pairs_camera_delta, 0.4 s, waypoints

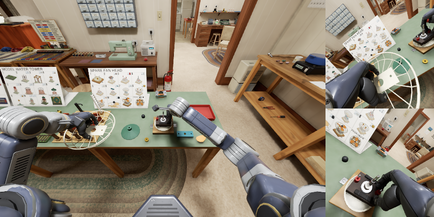R 41 61 684, -6 71 70, 0 -70 71, 21, tips 15 29 124, 24 64 125, 6 65 125, -10 40 65, -22 39 59. L -314 100 490, 6 71 70, 0 70 -71, 33, tips 15 -14 124, 16 -79 125, 6 -45 63, -10 -42 56, -22 -42 51. Base. Head 0 45. Camera 609, -1 -71 -70

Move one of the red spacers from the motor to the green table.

R: position x=+0 y=+0 z=+0 grip=+4 thumb thumb_x=+0 thumb_y=-2 thumb_z=+1 index index_x=+0 index_y=+3 index_z=+0 middle middle_x=+0 middle_y=+2 middle_z=+0 ring ring_x=+0 ring_y=+0 ring_z=+2 little little_x=+0 little_y=+0 little_z=+1 | L: position x=+0 y=+0 z=-1 rotation rx=+0.3 ry=-0.3 rz=+0.3 grip=-14 thumb thumb_x=+1 thumb_y=-14 thumb_z=-2 index index_x=+1 index_y=+15 index_z=-2 middle middle_x=+0 middle_y=+0 middle_z=+0 ring ring_x=+0 ring_y=+0 ring_z=+1 little little_x=+0 little_y=+0 little_z=+0 | base forward=+0 left=+0 turn_left=+0.0 | head pan=-0.1 tilt=+0.0
